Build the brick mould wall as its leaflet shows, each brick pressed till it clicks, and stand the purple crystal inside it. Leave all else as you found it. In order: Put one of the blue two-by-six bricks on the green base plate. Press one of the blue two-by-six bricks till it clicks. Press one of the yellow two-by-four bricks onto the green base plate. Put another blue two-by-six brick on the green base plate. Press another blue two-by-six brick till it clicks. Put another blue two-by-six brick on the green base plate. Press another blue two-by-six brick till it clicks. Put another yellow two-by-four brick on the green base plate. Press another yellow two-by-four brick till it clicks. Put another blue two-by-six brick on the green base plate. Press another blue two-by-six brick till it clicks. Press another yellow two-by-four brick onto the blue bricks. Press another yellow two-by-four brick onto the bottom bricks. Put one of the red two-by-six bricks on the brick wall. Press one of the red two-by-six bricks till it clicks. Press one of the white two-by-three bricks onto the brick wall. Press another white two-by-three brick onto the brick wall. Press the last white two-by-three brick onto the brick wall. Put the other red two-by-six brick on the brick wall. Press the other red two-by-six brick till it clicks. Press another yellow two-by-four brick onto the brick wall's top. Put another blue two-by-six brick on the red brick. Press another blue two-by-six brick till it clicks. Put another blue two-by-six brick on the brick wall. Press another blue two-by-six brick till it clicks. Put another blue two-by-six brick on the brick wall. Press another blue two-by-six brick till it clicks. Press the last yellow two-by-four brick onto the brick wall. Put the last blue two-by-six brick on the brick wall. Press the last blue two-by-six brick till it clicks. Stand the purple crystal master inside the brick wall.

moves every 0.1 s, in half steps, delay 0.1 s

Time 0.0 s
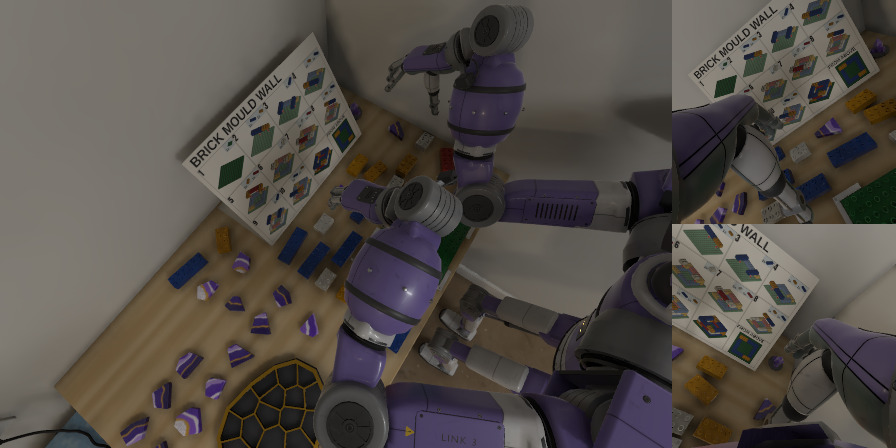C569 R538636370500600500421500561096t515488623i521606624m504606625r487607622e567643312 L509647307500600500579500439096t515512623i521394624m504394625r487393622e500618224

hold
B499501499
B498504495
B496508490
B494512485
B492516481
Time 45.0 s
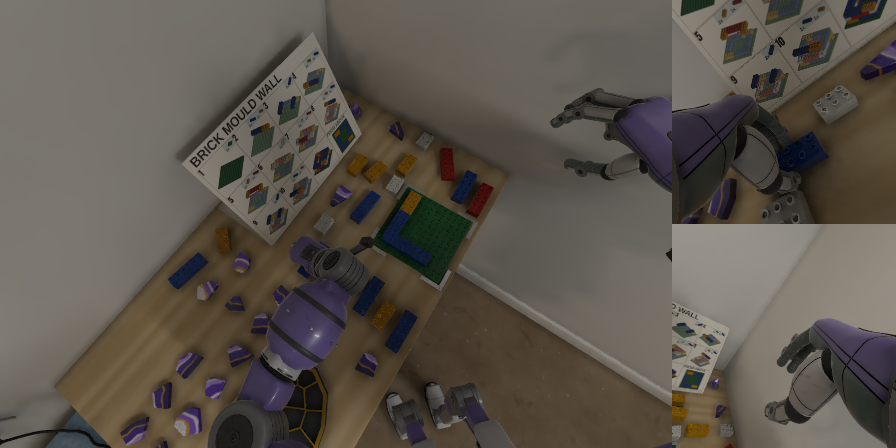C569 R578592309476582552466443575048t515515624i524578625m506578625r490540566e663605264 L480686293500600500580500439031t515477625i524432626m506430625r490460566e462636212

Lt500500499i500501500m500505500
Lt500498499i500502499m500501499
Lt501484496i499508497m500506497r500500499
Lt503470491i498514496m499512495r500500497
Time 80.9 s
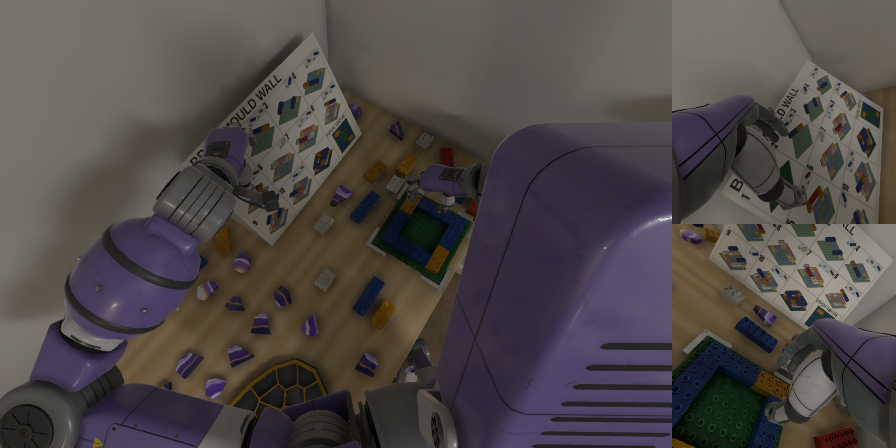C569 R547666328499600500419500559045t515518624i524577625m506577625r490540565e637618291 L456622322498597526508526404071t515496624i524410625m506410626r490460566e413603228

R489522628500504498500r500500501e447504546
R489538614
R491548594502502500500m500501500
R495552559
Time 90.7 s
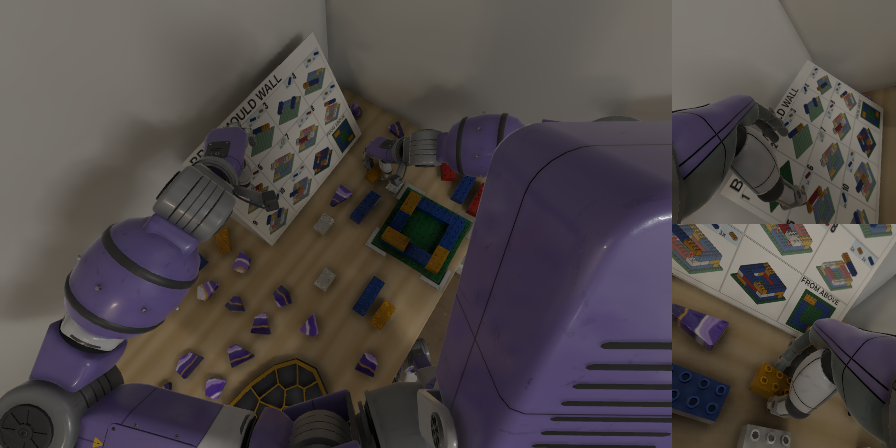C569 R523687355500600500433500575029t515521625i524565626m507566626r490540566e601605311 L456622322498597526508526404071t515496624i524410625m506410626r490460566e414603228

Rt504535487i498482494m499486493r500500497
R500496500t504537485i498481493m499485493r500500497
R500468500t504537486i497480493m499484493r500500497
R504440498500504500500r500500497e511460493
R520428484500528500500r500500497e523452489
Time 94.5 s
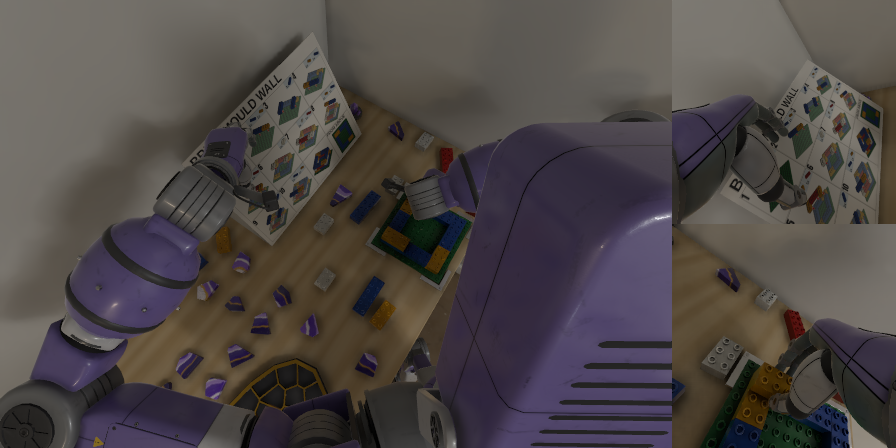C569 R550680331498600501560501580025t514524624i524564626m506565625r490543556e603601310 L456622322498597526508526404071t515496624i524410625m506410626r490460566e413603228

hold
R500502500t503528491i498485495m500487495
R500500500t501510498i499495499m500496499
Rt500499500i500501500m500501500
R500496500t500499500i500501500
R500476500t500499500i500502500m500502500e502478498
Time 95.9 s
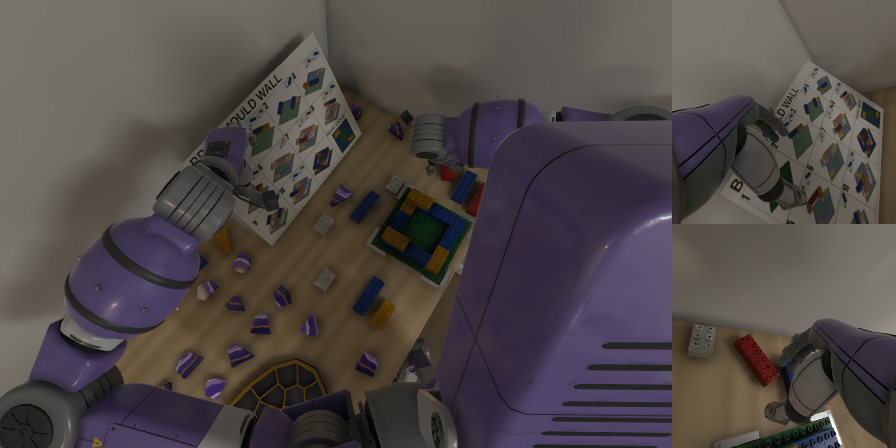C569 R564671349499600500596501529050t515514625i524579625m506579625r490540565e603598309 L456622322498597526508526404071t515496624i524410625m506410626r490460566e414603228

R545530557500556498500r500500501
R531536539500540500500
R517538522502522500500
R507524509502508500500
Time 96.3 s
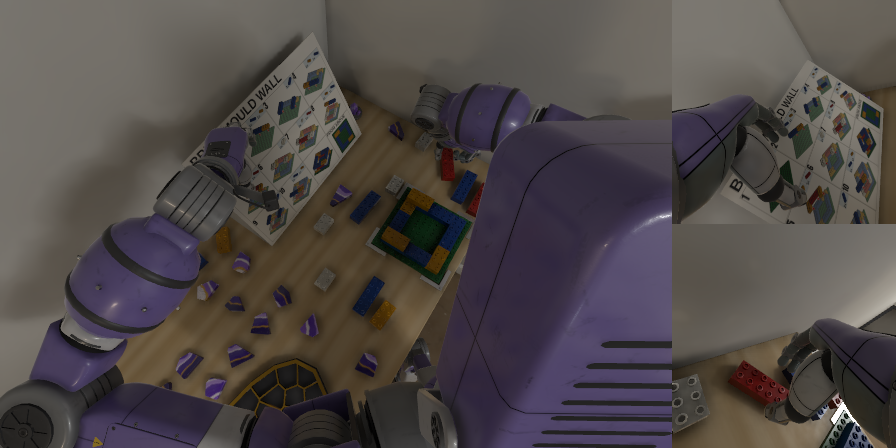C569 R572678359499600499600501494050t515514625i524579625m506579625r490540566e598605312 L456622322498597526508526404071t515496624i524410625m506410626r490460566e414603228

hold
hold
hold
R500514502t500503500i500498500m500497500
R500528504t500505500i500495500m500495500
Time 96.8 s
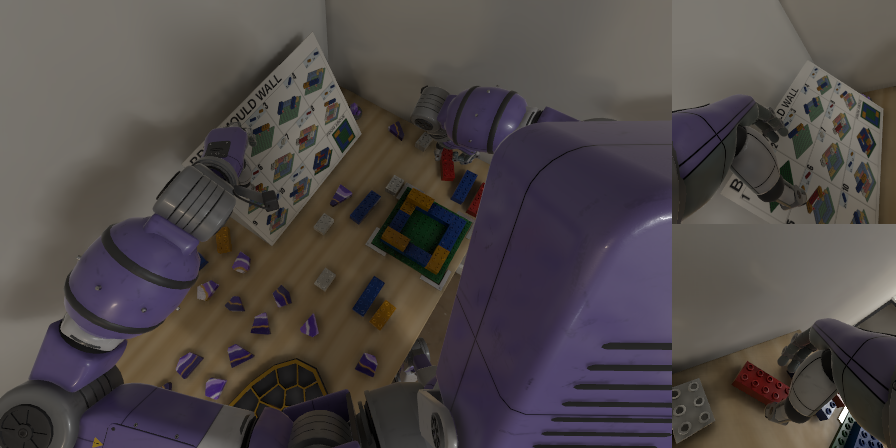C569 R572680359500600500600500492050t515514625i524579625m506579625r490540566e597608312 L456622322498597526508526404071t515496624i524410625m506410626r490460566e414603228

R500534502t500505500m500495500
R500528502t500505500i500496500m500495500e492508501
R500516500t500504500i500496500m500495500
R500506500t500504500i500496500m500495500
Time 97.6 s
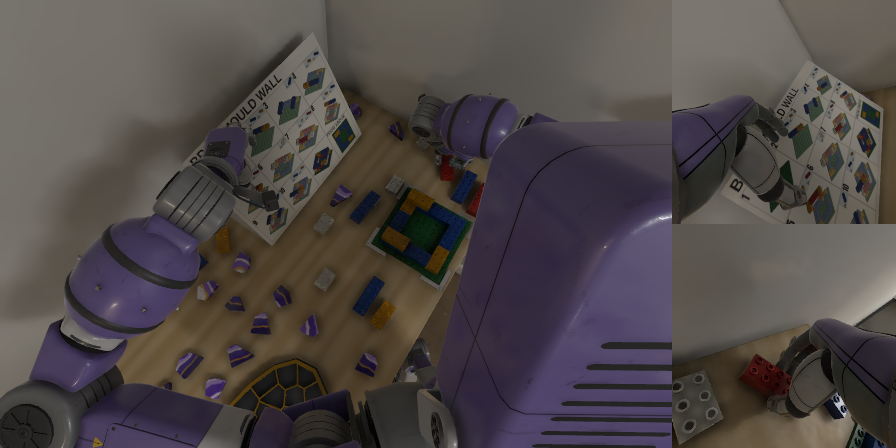C569 R573687360500600500600500492029t515524625i524568625m506567626r490540566e595611312 L456622322498597526508526404071t515496624i524410625m506410626r490460566e414603228

Rt500507498i500498499m500496498
Rt502522494i499492498m500490496r500500498
R500496500t503534488i498486496m499484494r500500497
R500470500t504537485i498483494m499482492r500500497
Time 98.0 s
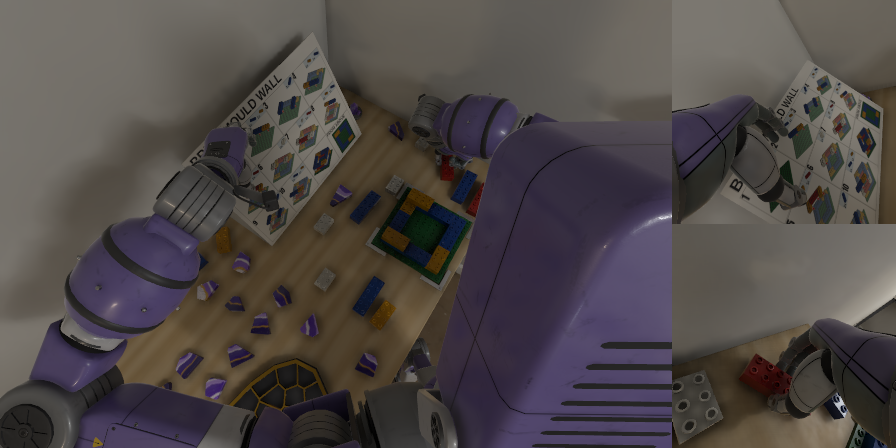C569 R573687360500600500600500492027t515526624i524567625m507567625r490540565e595611312 L456622322498597526508526404071t515496624i524410625m506410626r490460566e414603228

R498440496500494500500m499481492r500500497
R486432483500470500500t504535486r500500497
R474438471500444498500r500500497
R465456462500430500500r500501497e539454485
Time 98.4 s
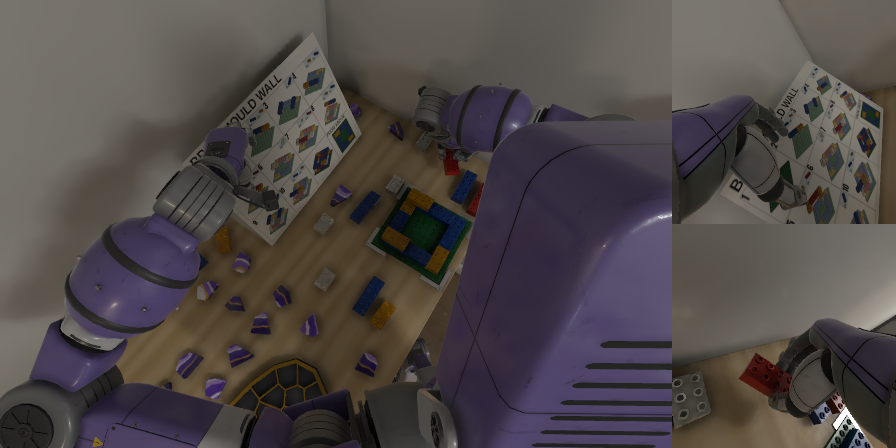C569 R571675358500600500600500507025t515526624i524567625m507567625r490540561e599605311 L456622322498597526508526404071t515496624i524410625m506410626r490460566e414603228

R463472460500426500500e535462486
R463482460500424500500r500501498e532470484
R463484460498426500500
R465488460498428500500r500501498
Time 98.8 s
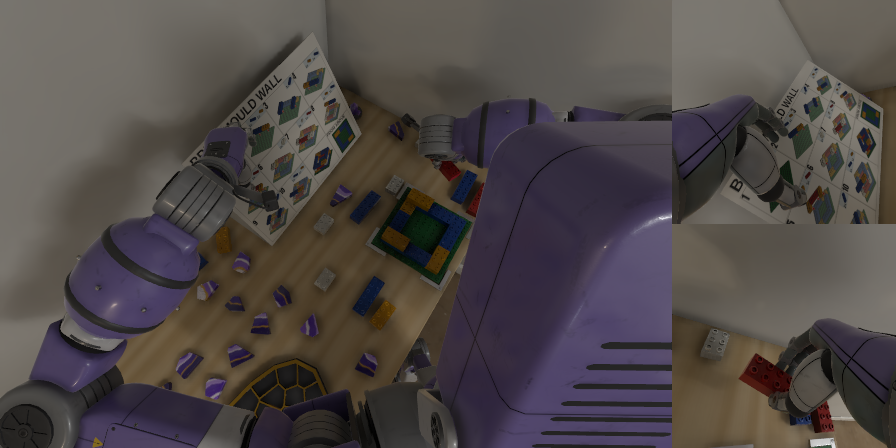C569 R562669348501600500578500563025t515526624i524567625m507567625r490541558e608596307 L456622322498597526508526404071t515496624i524410625m506410626r490460566e413603228

R463488460498426500500
R465494462500426500500e536488482
R465496460500424500500e538488480
R465496460498428500500e536498482
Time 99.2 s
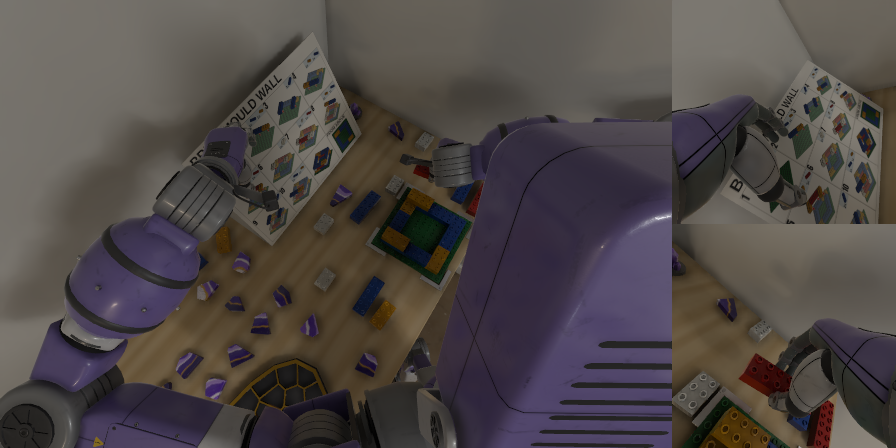C569 R555667341501600500538499592025t515526624i524567625m507567625r490542556e614594304 L456622322498597526508526404071t515496624i524410625m506410626r490460566e413603228

R465498460498428500500e536504482
R463500462500426502500e536498480
R465504460498424502500
R465502462498426500500
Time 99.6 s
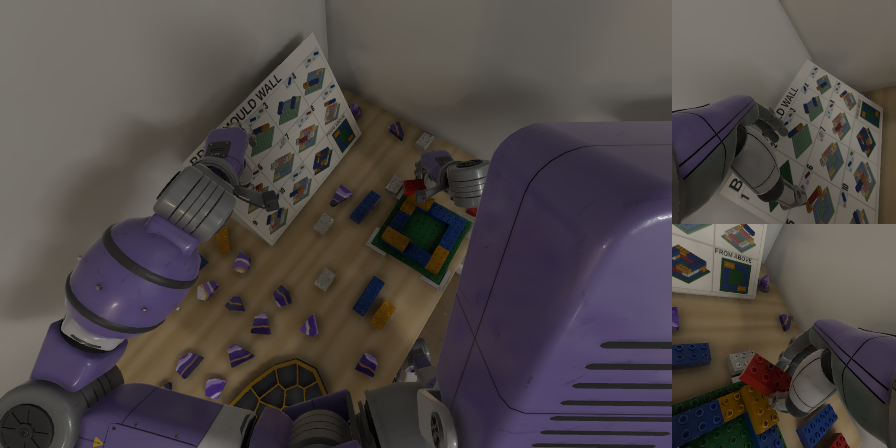C569 R547667332501600501484500599025t515526624i524567625m507567625r490542556e621593301 L456622322498597526508526404071t515496624i524410625m506410626r490460566e413603228

R465506462498426500500
R463512462500426502500
R465516462498428502500
R472526469498442500500e500518504
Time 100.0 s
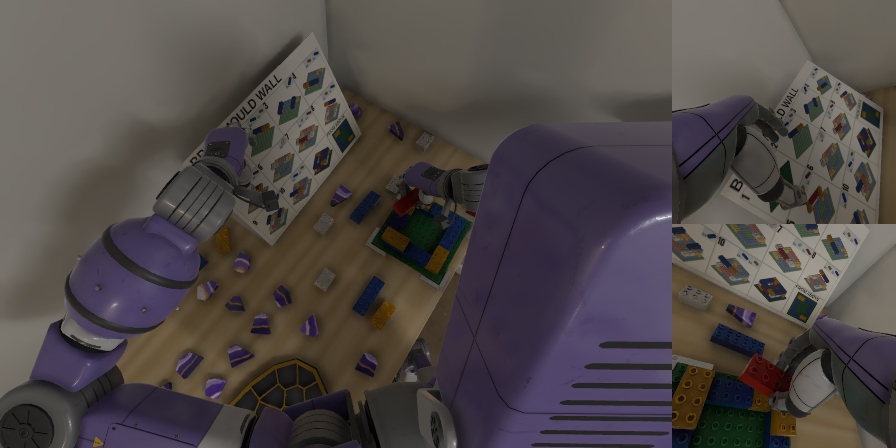C569 R540669324501600501435500576025t515526624i524567625m507567625r490542556e626595298 L456622322498597526508526404071t515496624i524410625m506410626r490460566e414603228

R479534478498458500500e495520509
R491524491498478502500
R498510496
hold
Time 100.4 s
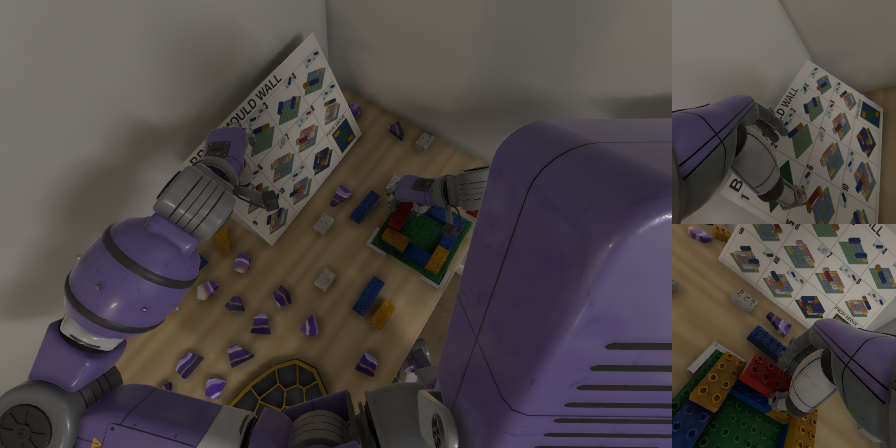C569 R536674320501600500417500556025t515526624i524567625m507567625r490542556e626598299 L456622322498597526508526404071t515496624i524410625m506410626r490460566e414603228

R500500500
R500500502502500500500
R504504500506500495500
R506508495509502493500
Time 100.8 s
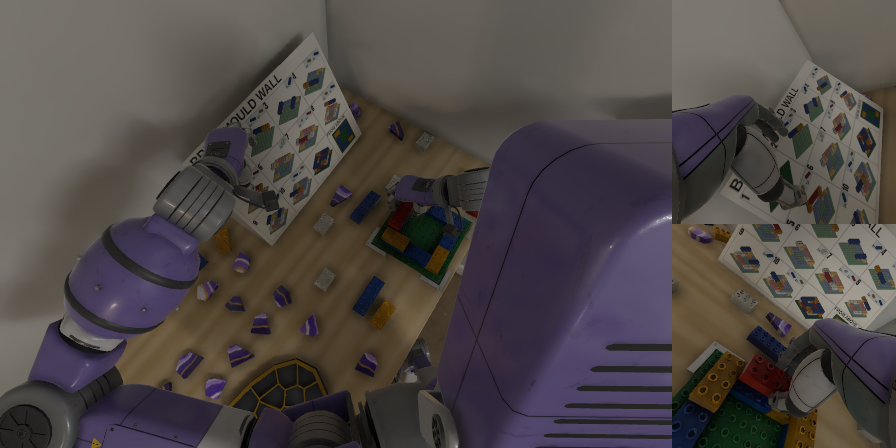C569 R536674320501600501417500556025t515526624i524567625m507567625r490542556e626598299 L456622322498597526508526404071t515496624i524410625m506410626r490460566e414603228

R504508496
R500506498502500498500
R498504498t505536486r500501499
R498502496
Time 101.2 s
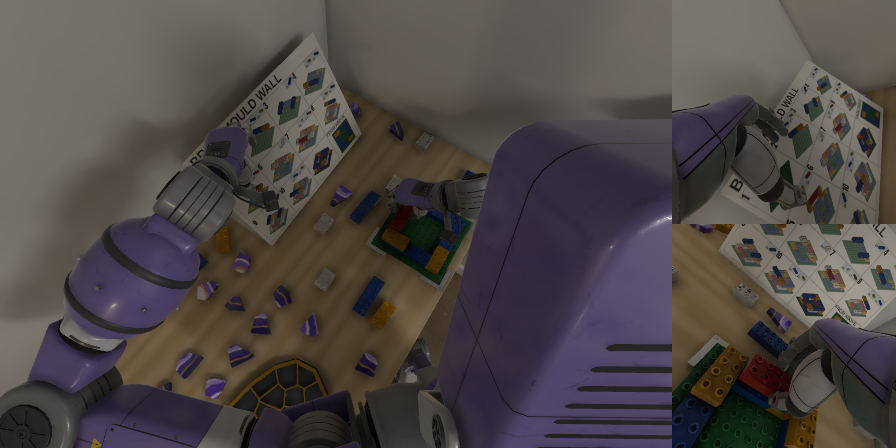C569 R537675319504600505417500556025t515526624i524567625m507567625r490542556e625599299 L456622322498597526508526404071t515496624i524410625m506410626r490460566e414603228

R498502498
R500504500496500502500
R500506502494500505500
R502508502494500505500
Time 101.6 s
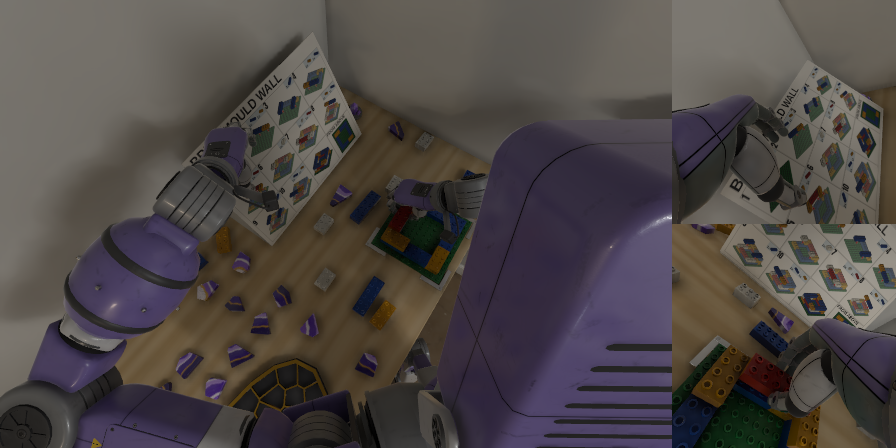C569 R537676319503600503417501556025t516526624i524567625m507566625r490543555e625599300 L456622322498597526508526404071t515496624i524410625m506410626r490460566e414603228

R502510502496500502500
R500510500
R500506500
hold
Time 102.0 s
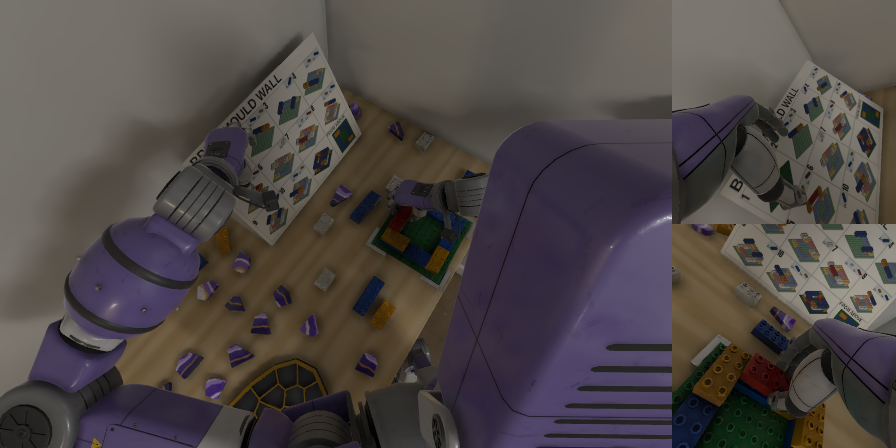C569 R537678319501600501417500556025t516526624i524567625m507566625r490543555e626601299 L456622322498597526508526404071t515496624i524410625m506410626r490460566e414603228

hold
R500502500500498500500
R500504500500496498500
R500504500
R500504500500498500500
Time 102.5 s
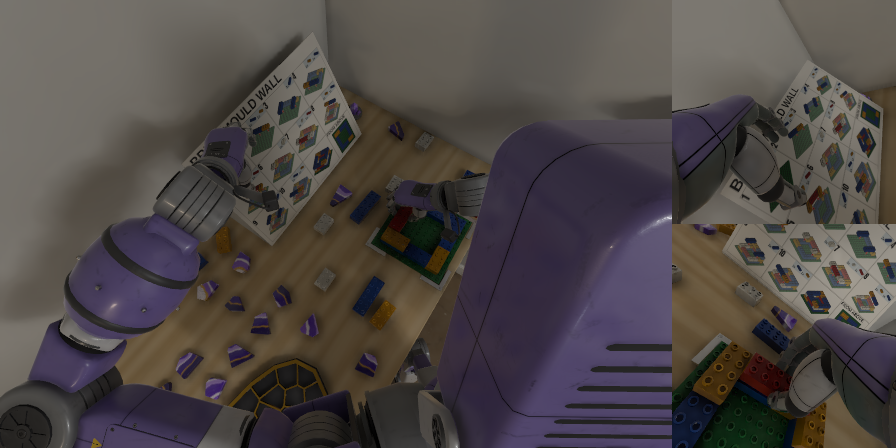C569 R537678319502600501416501555025t516526624i524567625m507566625r490543555e625601300 L456622322498597526508526404071t515496624i524410625m506410626r490460566e414603228

R500506500
R500506500
R502510500
R502514500500500498500
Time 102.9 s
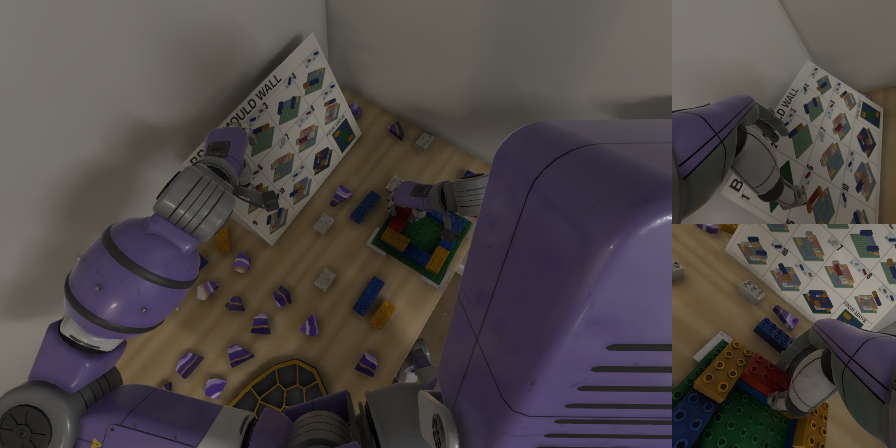C569 R537679319502600501416501554025t516526624i524567625m507566625r490543555e626601300 L456622322498597526508526404071t515496624i524410625m506410626r490460566e414603228

R502510500
R500506500
R500504500500500500500
hold
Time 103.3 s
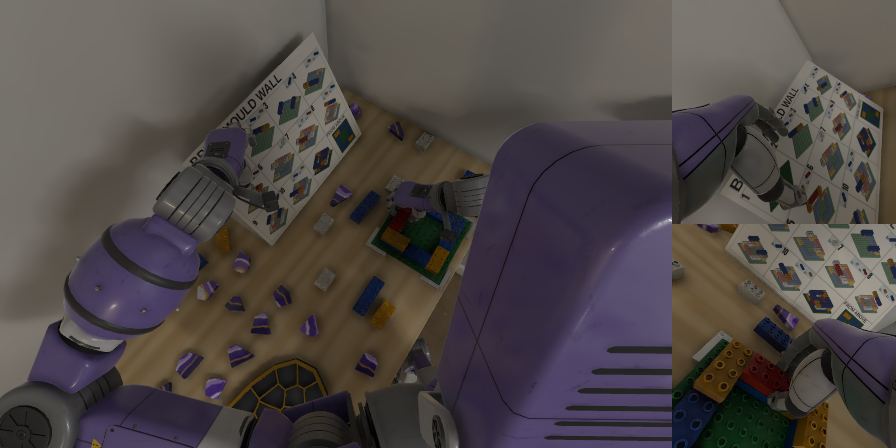C569 R537679319502600501416501554025t516526624i524566624m507566625r490543555e625601300 L456622322498597526508526404071t515496624i524410625m506410626r490460566e414603228

hold
R500502500t502519494i499492498m499491496
R500500500t501500500i500499500m500499500
Rt500499500i500501500m500501500
R500498500t500499500i500502500m500501500
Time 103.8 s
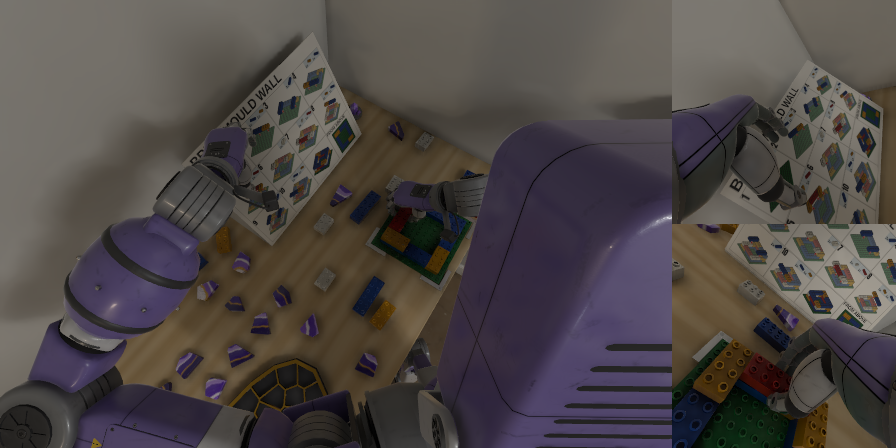C569 R537679319502600501416501554028t517524625i524567625m507567625r490543555e625601300 L456622322498597526508526404071t515496624i524410625m506410626r490460566e414603228

R500484500t500499500i500502500m500502500e498482498 Le498500500
R502468500t500498500i500502500m500503500
R507468495t499494499i500506500m500506499r500498504
R517482488498502502500t499496500m499505500r500497506e528506481
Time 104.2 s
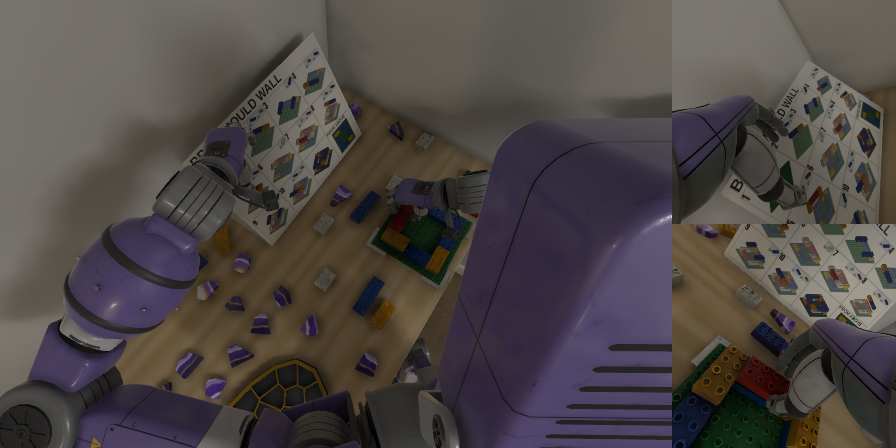C569 R537675319502600502416501554033t517522625i524570625m507570625r490543555e626598299 L456622322498597526508526404071t515496624i524410625m506410626r490460566e414603228

R524494483498504502500t499498500i499503500r500497507e536524478
R526504481498504502500t499501500r500499506
R517506490r500500504
R507516495498502500500r500501503
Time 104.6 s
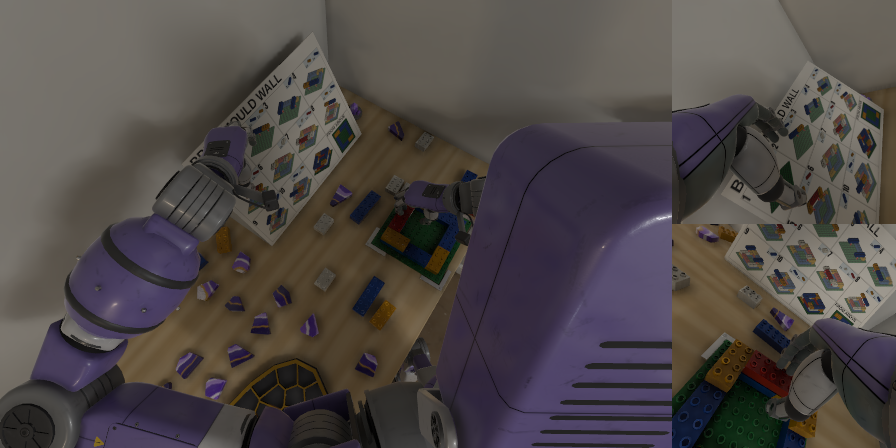C569 R542674316500600501417500556040t515519624i524574625m506574625r490540564e632601295 L456622322498597526508526404071t515496624i524410625m506410626r490460566e414603229

R502520498498502498500
R504528500496500496500i500500501r500500501
R506534497493500493500
R508542497
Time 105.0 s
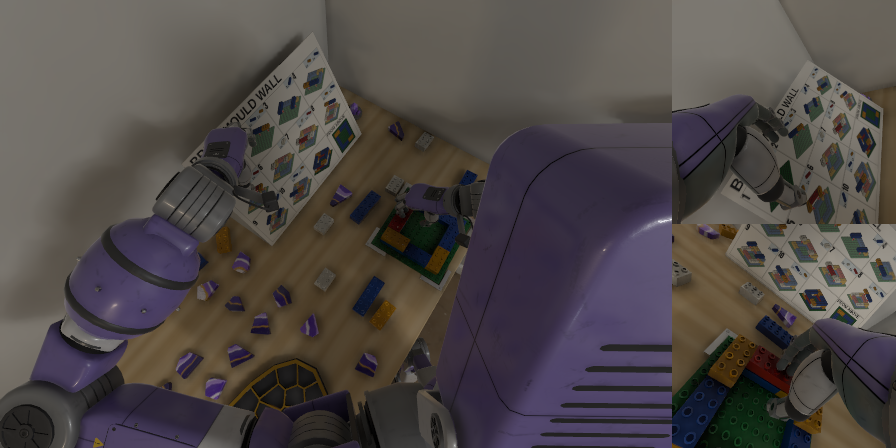C569 R542676316500600500417500556038t515519624i523571625m506572624r490540566e633603294 L456622321498597526508526404071t515496624i524410625m506410626r490460566e414603229

R510544497493502493500i501503501m500502502
Ri501505501m501504503
Ri501506502
Ri501506502m500505504
